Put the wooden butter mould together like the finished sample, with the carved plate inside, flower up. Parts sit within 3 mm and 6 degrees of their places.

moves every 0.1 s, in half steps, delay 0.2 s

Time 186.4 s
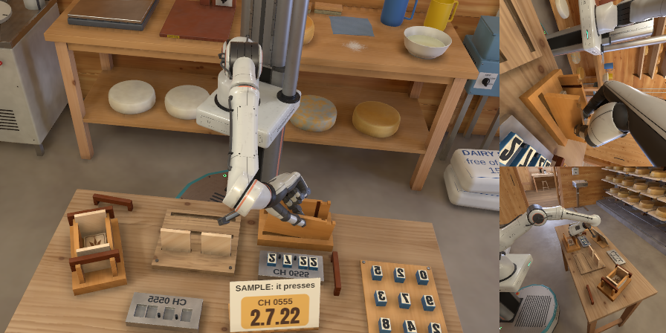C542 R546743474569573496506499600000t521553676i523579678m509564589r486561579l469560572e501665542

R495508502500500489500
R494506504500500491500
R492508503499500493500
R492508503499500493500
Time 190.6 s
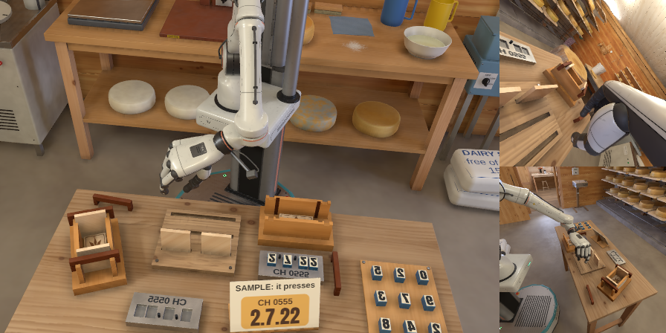C542 R453736492458589519421475445025t521534676i521599678m509562605r486557594l470555585e501623583

R412502523527452518500
R409502524527454518500
R406506525529456519500
R406510525530456517500
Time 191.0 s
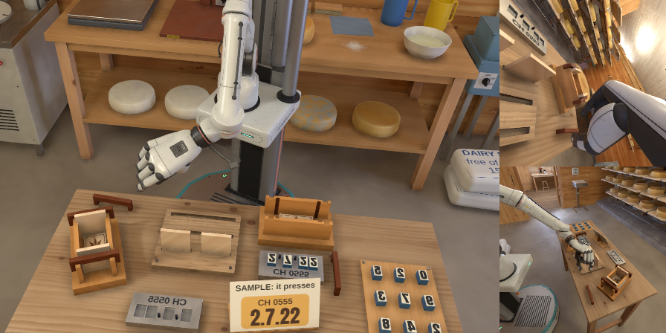C542 R433736496439577518450480416025t521534676i521599678m509562605r486557594l470555585e495620590

R415522524527460514500
R428538521523468512500
R452552516516478509500
R474558509509488504500
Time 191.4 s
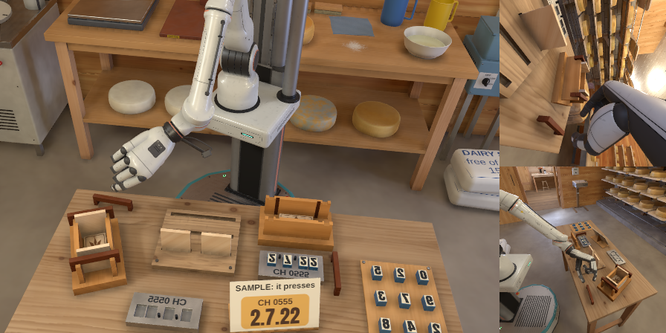C542 R416739500428567515475494403025t521534676i521599678m509562605r486557594l470555585e488620590

R489550504
R497534503
R500518504
R500508504
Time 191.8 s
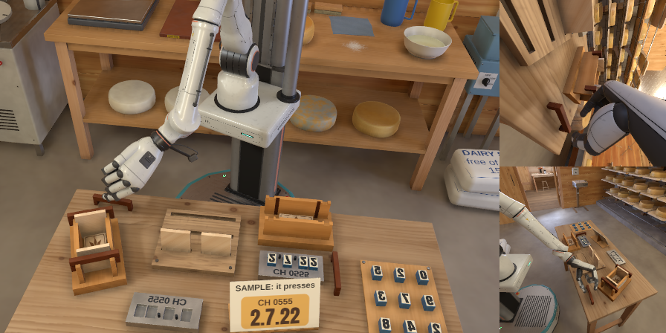C542 R410750501425564513482500402025t521534676i521599678m509562605r486557594l470555585e484624584

hold
hold
hold
R502506501499498502500t501505500i500494500
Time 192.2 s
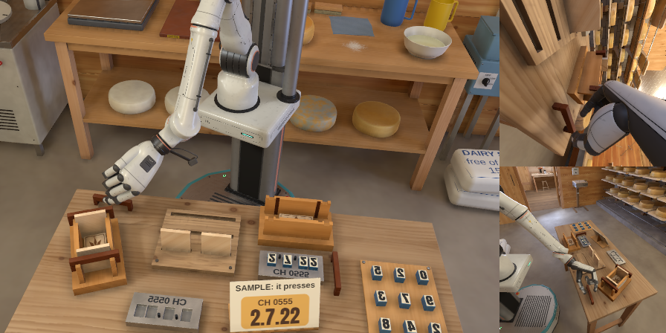C542 R410752501425564513482499402025t521534677i521599678m509562605r486557594l470555585e484624583

R502514501
R502522501t500504500i500494500
R500526500t500504500i500494500
R499524502i500494500
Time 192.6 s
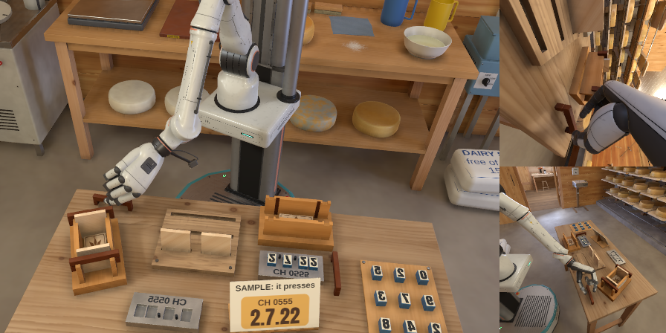C542 R410755501424564512483499401017t522539676i522593678m509562605r486557594l470555585e483626581

R501520503t500504500i500494500
R501510503t500504500i501494500
R499506502t500504500i501494500
R499502502t500504500i501494500
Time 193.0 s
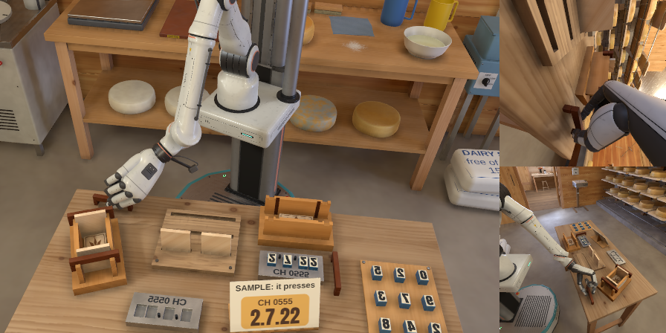C542 R410759501424564512483499401009t522543677i522586679m509562605r486557594l470555585e482628577

Rt499504500i500494500
Rt499504500i500494500
Rt500501500i500497499
Rt502513496i503485494m500500498r500500498l501501498
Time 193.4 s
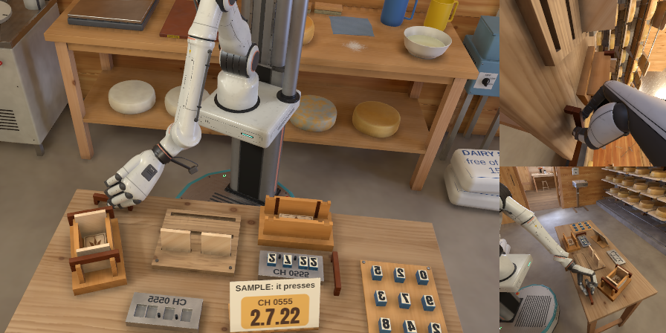C542 R410760501424564512483499401002t521547677i523580679m509562605r486557594l470555585e482628577

Rt503527490i505473488m500500495r500500496l501501496
Rt505537485i507465483r500500496
Rm500500495r500500496l501501496
Ri507465483m500500496r500500496l501501497
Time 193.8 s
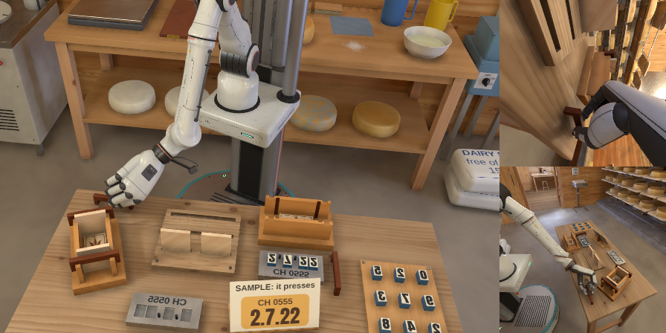C542 R410760501424564512483499401000t521549676i523577678m509562601r486557590l470556581e482628577

R501496503m500500496r500500496l501501497
R501492503m500500496r500501496l500501497
R499488502m500500496r500501496l500500497
R499482502m500500496r500501496l500501497
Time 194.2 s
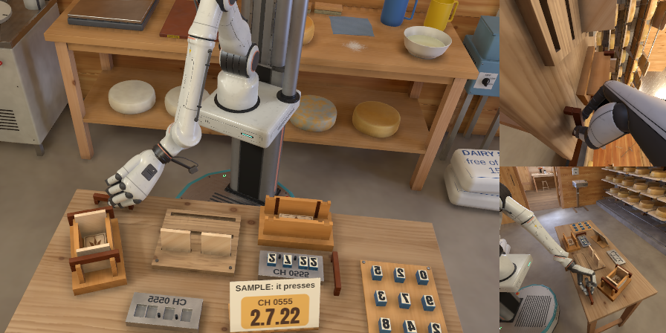C542 R410759501424564512483499401000t521549676i523578678m509562596r486557586l470558577e482628577

R499466502m500500496r499501496l500501497
R501446503
R506428501501498498500m500501497r499502498l500501498
R515412500503496499500
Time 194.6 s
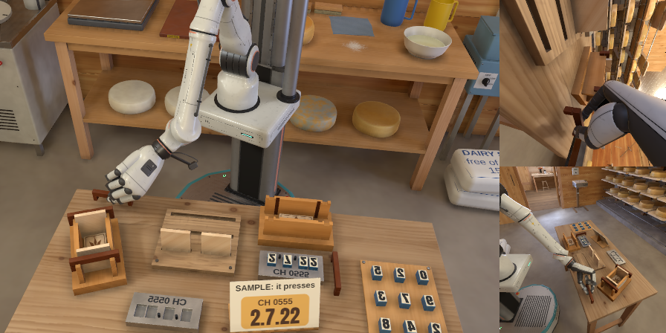C542 R410752501424564512483499401000t521549676i523578678m509562591r486558581l469559573e484625582

R536402498504492495500
R561404496507484490500m500501499r500502499
R590424493508474486500
R614450493509466484500
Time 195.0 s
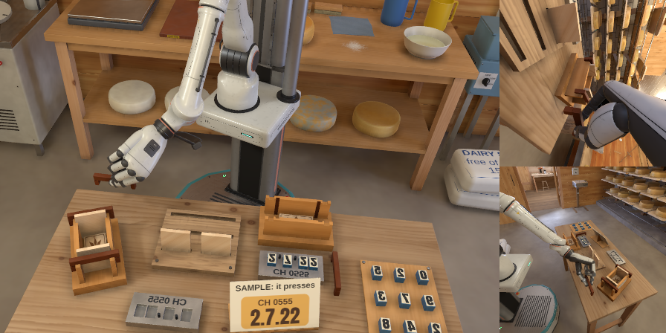C542 R421731500426567507493503400000t521549676i523578678m509564589r486561580l469559572e492617600

R628476492507462483500
R630490491505460485500
R628500492502456486500
R628502492499454487500
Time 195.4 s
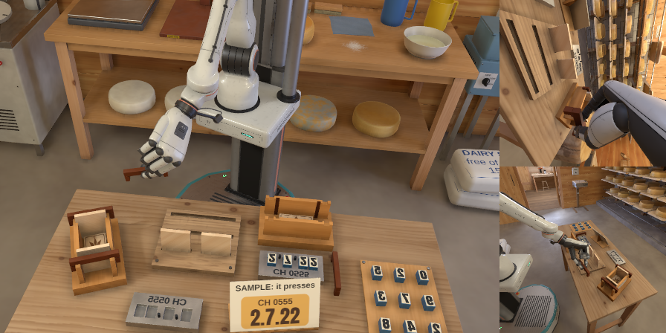C542 R448726497433574489523507403000t521549676i523578678m509564589r486561579l469559572e498614615

R631504496498452488500
R631504494500450491500
R629506493500450491500
R629506493498450488500
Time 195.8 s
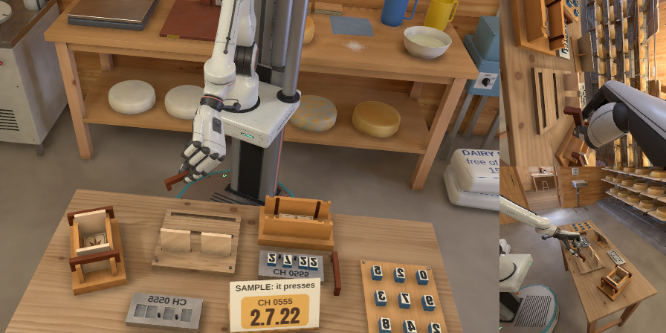C542 R477726494445577466556504417000t521549676i523578678m509564589r486561579l469559572e500614624

R628504492497452488500
R628504490495454487500
R628504490493456486500
R624504491491458485500
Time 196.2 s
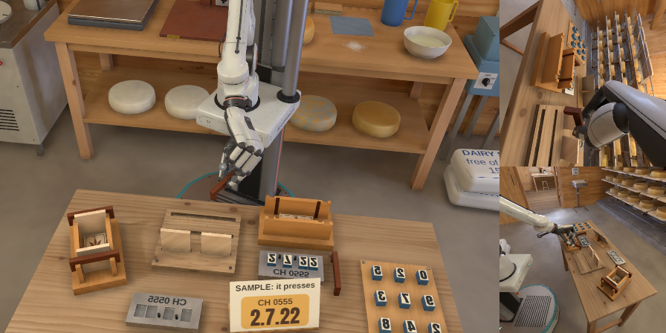C542 R503726491462578450579499438000t521549676i523578678m509564589r486561579l469559572e500614624

R626504491487460485500
R626504491485460485500
R622504490482464486500
R620506491481466488500
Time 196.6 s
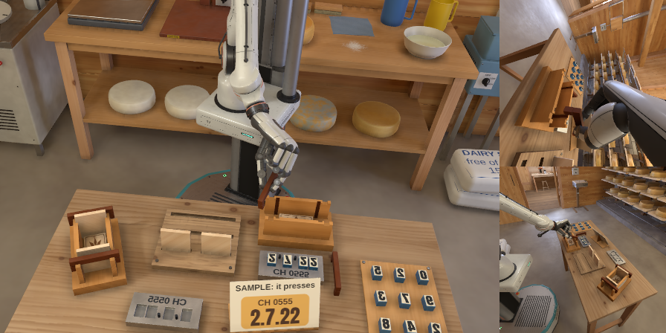C542 R532726488485575436592487464000t521549676i523578678m509564589r486561579l469559572e500614617

R610510493481470488500
R595512493482476490500
R579516495483480493500
R561520496485486494500
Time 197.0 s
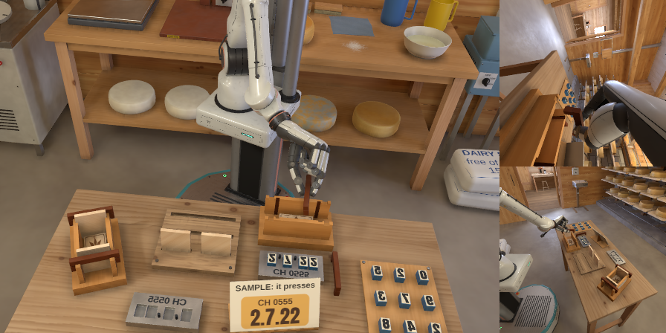C542 R559727485506565425597477488000t521549676i523578678m509564589r486561579l469559572e504616605

R535526500492492494500
R514530502497494497500t506536485
R503522503
R499512502
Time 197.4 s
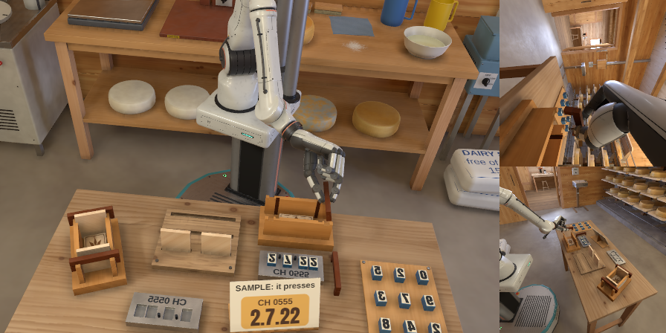C542 R566733484512561422597474495000t521550676i523578678m509564589r486561579l469559572e507618596

hold
R499502502
hold
hold
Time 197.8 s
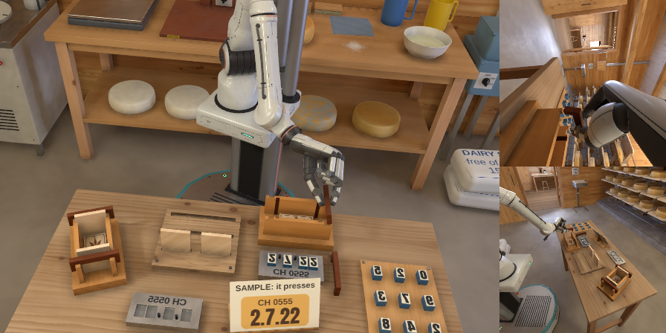C542 R566734484512561422596474495000t521550676i523578678m509564589r486561579l469559572e507619594

hold
R500502500499500497500
R501506498501502494500
R501508498501502492500
R500508500501502494500
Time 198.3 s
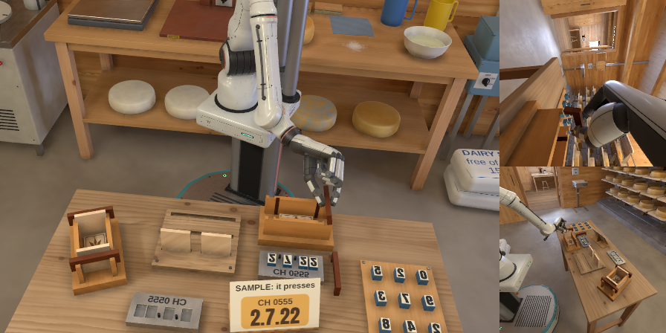C542 R566735484513561422596471494000t521550676i523578678m509564589r486561579l469559572e508619593

R500510500
R499510502498500499500
R499510502
R499510502
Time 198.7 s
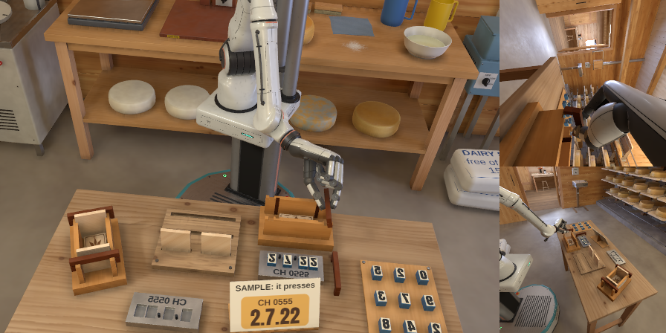C542 R566737484514561422595469494000t521550676i523578678m509564589r486561579l469559572e508620589

R499508502
R497508501
R497510501
R499510502
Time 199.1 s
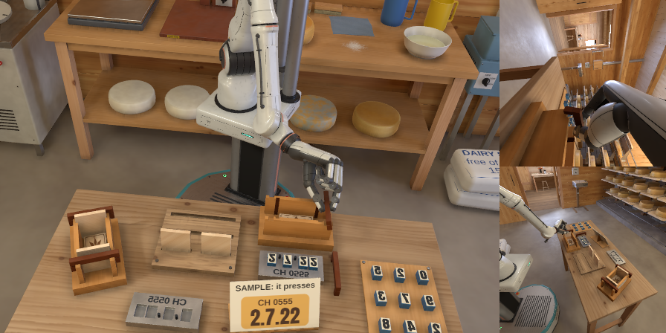C542 R566739484514560422595469494000t521550676i523578678m509564589r486561579l469559572e509621587

R499508502
R495504502501500503500
R490502502501500507500
R495498502501500513500
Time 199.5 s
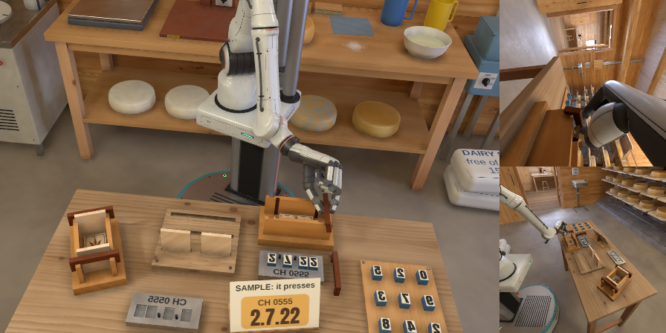C542 R566742484513561422595471493000t521550676i523578678m509564589r486561579l469559572e509622586

R501498503501500522500
R506500502501502527500
R506500502501502527500
R506500502502500520500
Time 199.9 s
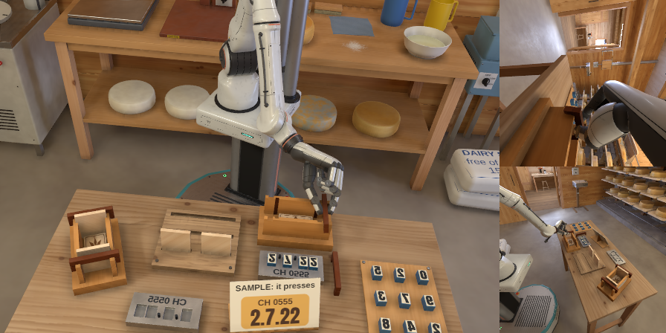C542 R566742484504563422599484493000t521550676i523578678m509564589r486561579l469559572e510620590

R504502502502500512500
R502502501
R501502503
R501502503
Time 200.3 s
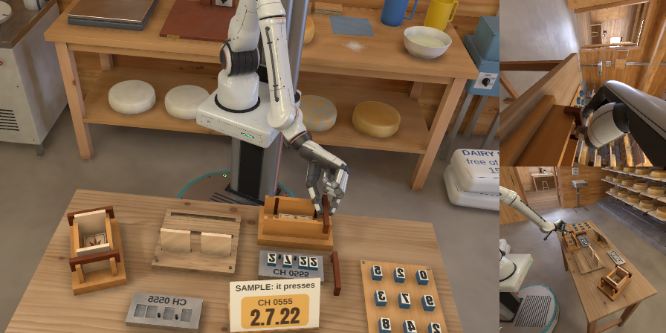C542 R566743483497563423600495492000t521550676i523578678m509564589r486561579l469559572e511620592

Rt507535485
hold
R499502502
Rt506532488i506469486
Rt503515496i503485495
R499500502t500499500i500501500
R499498502
Rt500499500i499502500
R497494501t500499500i499502500
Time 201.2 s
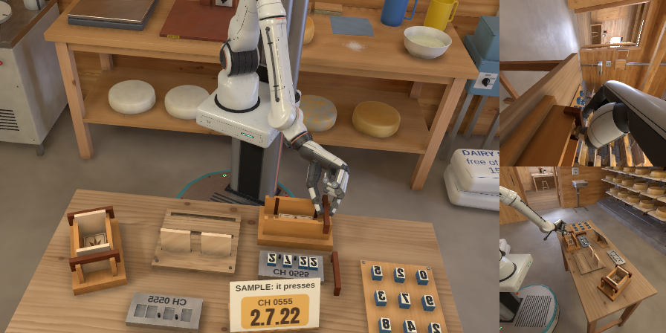C542 R567743484497563423600495492003t521547676i523579678m509564589r486561579l469559572e511620592

R497488501t500497499i499504499
R499476502t501491499i499513499m500498507r500498506l501498505
R499466502t501487500i499517500m500499506r500498505l500498505
R499458502t500490501m499499510r500497509l501497508
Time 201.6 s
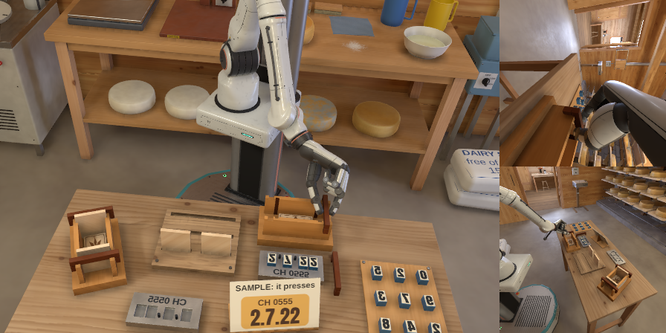C542 R567741484497563423600495492007t521545676i523582678m509564589r486561580l469559572e510619594

R498454499t500497501r500500505l500499505
R498466499m500501505r500501505l500500504
Rm500500503r500500503l501500502
R499498502m500500503l501500502
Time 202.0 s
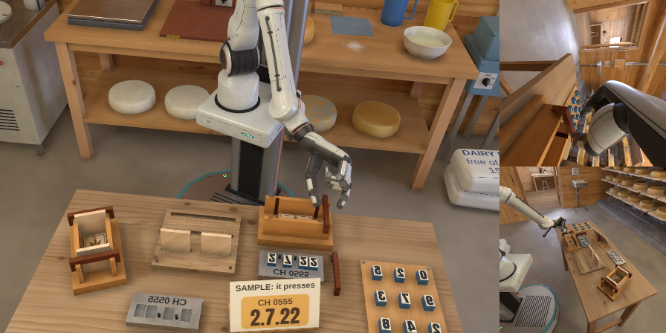C542 R567733483498563423600495492025t521534677i522598678m509562600r486559589l469556581e508617600

Rm500500503r500499502l501500502
Rt500502500i500499500m500500504r500499503l500499502
R499492493t500507500i500493500r500499502
R501486478504498502500t500507500i500491500
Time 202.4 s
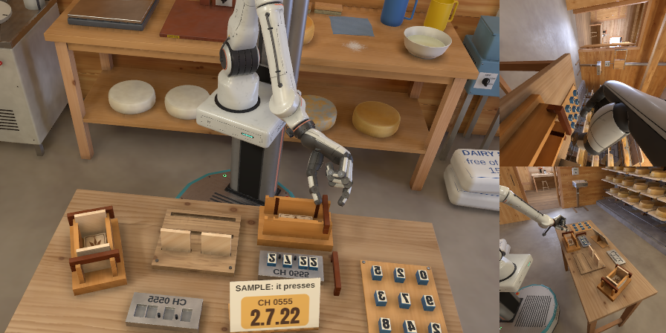C542 R567732484497563423600495492024t521535677i522598678m509562604r486558593l470556584e508617600

R502488460506498501500t501511498i501489498m500500498r500500498l501500499
R506496441509498500500t500502500i500498500m499500500r499500500l501500500
R507506429513498501500t500502500i500498500m500500501r500500501
R506508415514498502500m500500501r500500501
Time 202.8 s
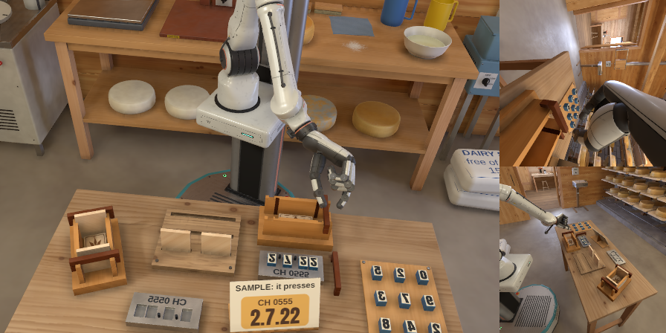C542 R568731473498568426600496494010t522544676i522589678m509562605r486557593l470555584e509619595

R506512411513498501500t500512497i501488497m500500498r500500498l500501499
R509518410513498501500t499499500i499501500m500500499r500500499l500500499
R509528414513498501500t500503499i500498499l501500500
R507540423511498500500t501510497i501490497m500500497r500500498l501500498
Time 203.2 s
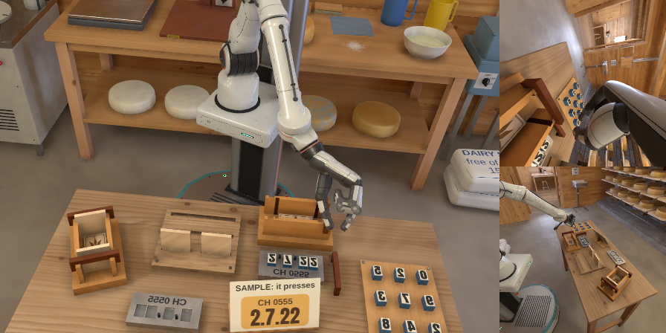C542 R570735454497575434600499495004t521548675i522584677m509562604r486557592l470556583e513626578

R504548445507498499500t502521493i503480493m500500495r500500496l501501496
R503550468504498500500t500493502i499507502m500499500r500500499l500500499
R501542487t499488504i498512504m500500503r500500503l500500503
R501532498r500500503l500500503
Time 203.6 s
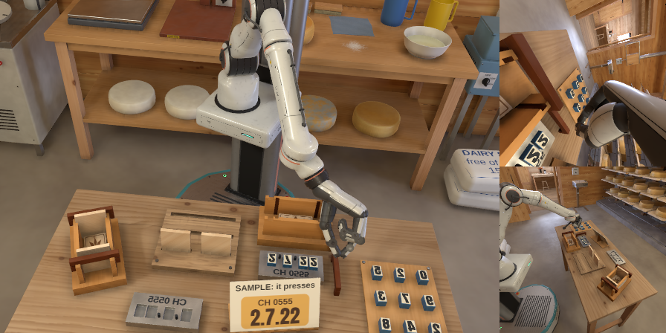C542 R571745443497579439600500495000t522557673i524576675m509562601r486557590l470556581e515637564

R501518503m500500502r500500502l500500502
R500508504r500500501
R501500503
hold
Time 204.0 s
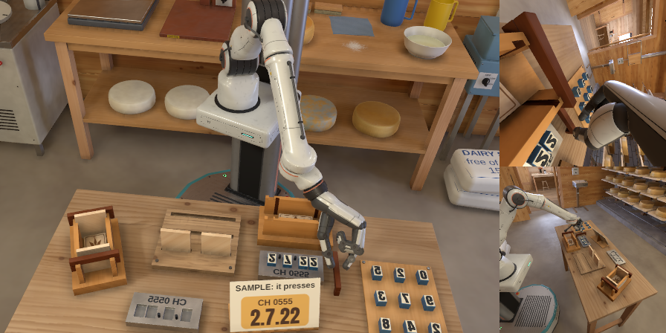C542 R571750443498579439600500496007t521546677i522586678m509562605r486557593l470556584e516639562

hold
R499512502
R501524503
R501532503
R499528502
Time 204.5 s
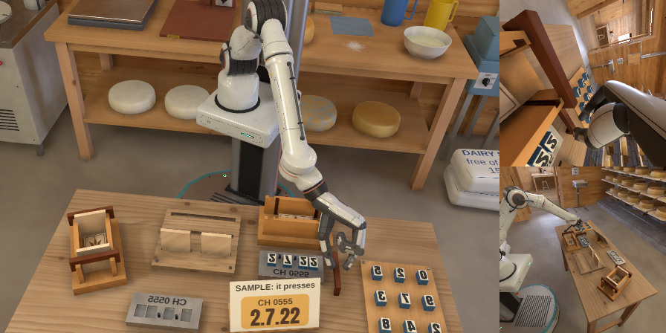C542 R571753443498579439600500496007t521546677i522586678m509562605r486557594l470556584e516641560

R499520502
R499510502
hold
hold
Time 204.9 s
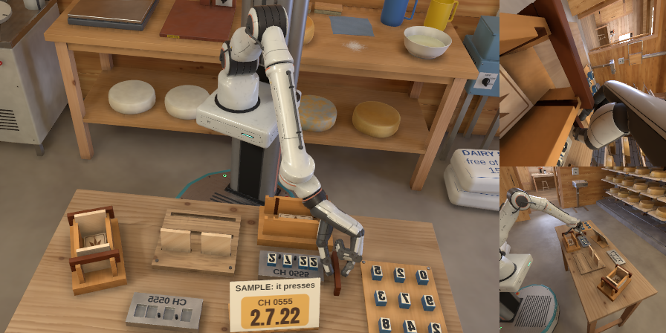C542 R571758442498579439600500496007t521546677i522586678m509562605r486557594l470556584e517643558

hold
R499500502t500506500i500495500
hold
Rt500505500i501495500
R498498504t500501500i500499500
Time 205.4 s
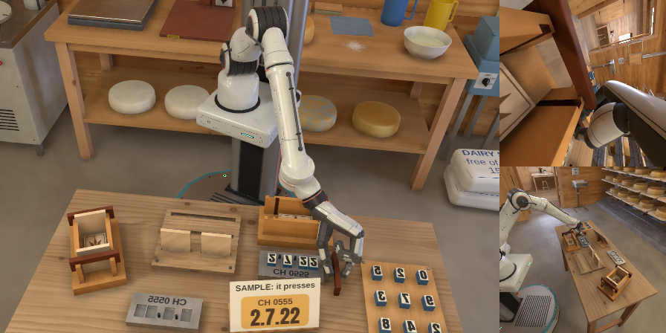C542 R571759442498579439600500496001t521550677i522583678m509562605r486557594l470556584e517643558

R498498504t501513495i502486495m500500498r500500498l501500499
Rt503527490i505474489m500499495r500500496l501500496
Rt504536485i507465484r500500496
Rm500500495r500500496l501501496
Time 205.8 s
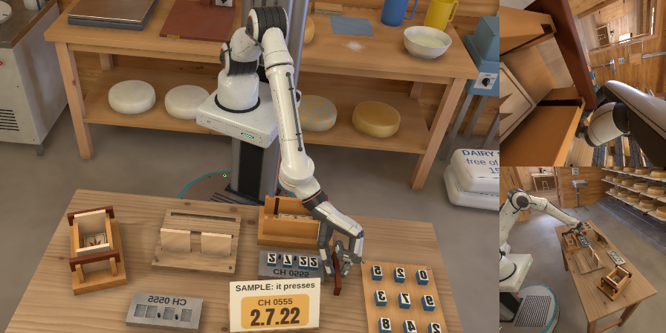C542 R571759443498579439600500496000t522552676i523581678m509561603r486557592l470556583e517643558

R499494502501500498500m500500495r500500496l501501496
R499492502r500500496
R499486502m500500496r500501496l500501497
R498480504m500500496r499501496l500501497
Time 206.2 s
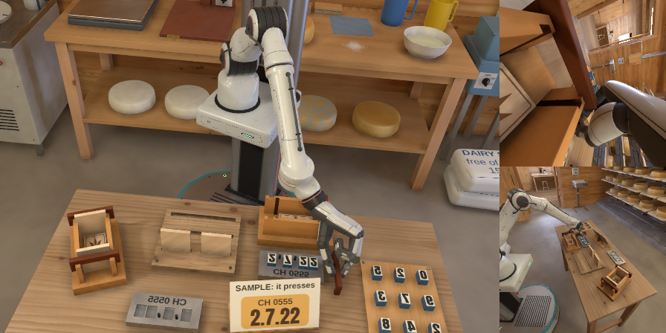C542 R571758442498579439600499496000t521552676i523581678m509561597r486557586l470557578e517643558

R498464504
R499448502m500501496r499501497l500501497
R499428502
R496414505
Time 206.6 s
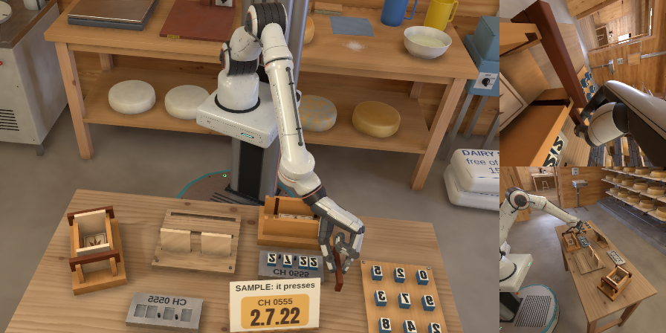C542 R571749442498579439600499496000t521552676i523581678m509562592r486558581l469558574e516640561

R485400513499502497500t505535485m500502498r500502498l500501499
R471392527500502496500
R448408549501500492500
R424434570500500489500
